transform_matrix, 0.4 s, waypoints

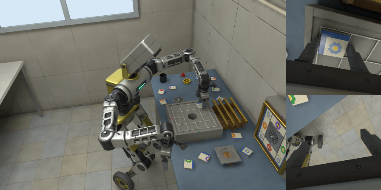R 467 -327 156, 0 0 -100, 33 -94 0, 110. L 440 235 93, 0 0 -100, 63 -77 0, 59. Base. Camera 828 -993 1161, -46 64 -61, 84 53 -8
right matrix: 0.944 0.329 0.000 0.467 0.329 -0.944 0.002 -0.327 0.001 -0.002 -1.000 0.156; gripper: 0.110
left matrix: 0.775 0.632 -0.001 0.440 0.632 -0.775 0.001 0.235 0.000 -0.002 -1.000 0.093; gripper: 0.059
base: 0.000 0.000 0.000

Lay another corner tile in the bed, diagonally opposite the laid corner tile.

left matrix: 0.778 0.629 -0.002 0.439 0.629 -0.778 0.001 0.236 -0.001 -0.002 -1.000 0.099; gripper: 0.070
